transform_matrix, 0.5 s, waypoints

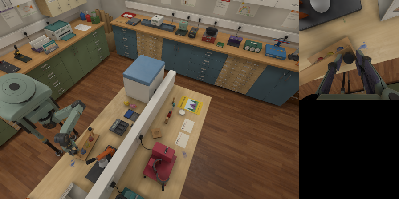R 661 -99 162, 0 0 -100, -28 -96 0, 38. Base. Camera 1410 -208 1384, -30 56 -77, 88 48 1
matrix: 0.960 -0.280 -0.002 0.661 -0.280 -0.960 -0.002 -0.099 -0.002 0.003 -1.000 0.162; gripper: 0.038
base: 0.000 0.000 0.000

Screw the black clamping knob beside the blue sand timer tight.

matrix: 0.710 0.704 -0.005 0.661 0.704 -0.710 0.000 -0.100 -0.004 -0.004 -1.000 0.162
